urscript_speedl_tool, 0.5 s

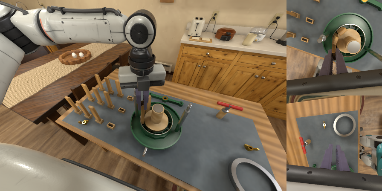R 406 208 118, 0 100 0, -62 0 -79, 12. L -4 312 244, 0 100 0, 99 0 12, 10. Base. Head 17 46. Camera 521, 0 72 70, 100 0 0

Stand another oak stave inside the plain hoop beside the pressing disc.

speedl(in_tool([0.000, 0.000, 0.000, 0.00, 0.00, 0.00]), a=5) # right
rq_move(232) # right
speedl(in_tool([0.004, 0.002, 0.008, 0.00, 0.00, 0.00]), a=5) # left
rq_move(255) # left
set_base([0.000, 0.000, 0.000])
set_head([0.00, 0.00])
